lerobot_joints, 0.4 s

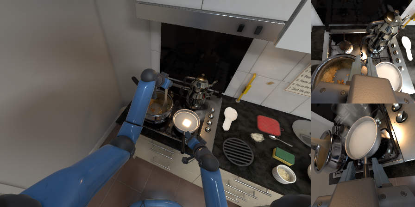R joints -1 -25 125 6 -45 37, 463 -197 201, 82 8 -57, -32 -76 -56, 42. L joints -20 38 82 15 -75 -17, 719 -77 366, 57 -47 -68, -64 -77 0, 14. Torso joints 839. Base. Head 0 50. Camera 107 0 911, 64 0 -77, 0 -100 0
{"right_j1.pos": -0.5, "right_j2.pos": -24.8, "right_j3.pos": 125.0, "right_j4.pos": 5.5, "right_j5.pos": -45.4, "right_j6.pos": 36.7, "right_grip.pos": 45, "left_j1.pos": -20.0, "left_j2.pos": 37.9, "left_j3.pos": 82.2, "left_j4.pos": 15.1, "left_j5.pos": -74.9, "left_j6.pos": -17.5, "left_grip.pos": 15, "t1.pos": 839.2, "forward.pos": 0.0, "left.pos": 0.0, "turn_left.pos": 0.0, "pan.pos": 0.1, "tilt.pos": 50.0}

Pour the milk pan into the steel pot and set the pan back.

{"right_j1.pos": -0.6, "right_j2.pos": -24.8, "right_j3.pos": 125.1, "right_j4.pos": 5.5, "right_j5.pos": -45.4, "right_j6.pos": 36.8, "right_grip.pos": 45, "left_j1.pos": -14.7, "left_j2.pos": 45.0, "left_j3.pos": 68.8, "left_j4.pos": 19.5, "left_j5.pos": -70.1, "left_j6.pos": -24.2, "left_grip.pos": 0, "t1.pos": 839.3, "forward.pos": 0.0, "left.pos": 0.0, "turn_left.pos": 0.0, "pan.pos": 0.2, "tilt.pos": 49.9}
